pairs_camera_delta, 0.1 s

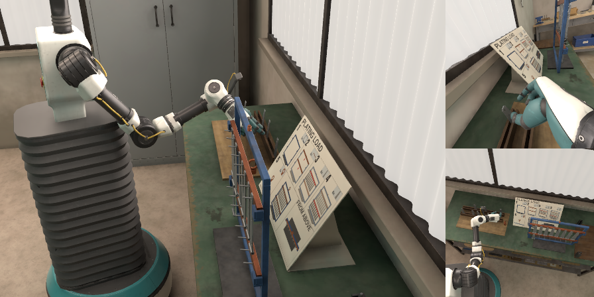R 139 -69 1635, 77 52 36, 8 48 -88, 17, tips 15 24 125, 15 69 126, 7 44 74, -10 40 66, -22 39 60. Base. Camera 1681, -3 -87 -49

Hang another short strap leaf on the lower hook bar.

position x=+5 y=+12 z=+6 grip=+4 thumb thumb_x=+0 thumb_y=-4 thumb_z=+0 index index_x=+0 index_y=+4 index_z=+0 middle middle_x=+0 middle_y=+0 middle_z=+0 ring ring_x=+0 ring_y=+0 ring_z=+0 little little_x=+0 little_y=+0 little_z=+0
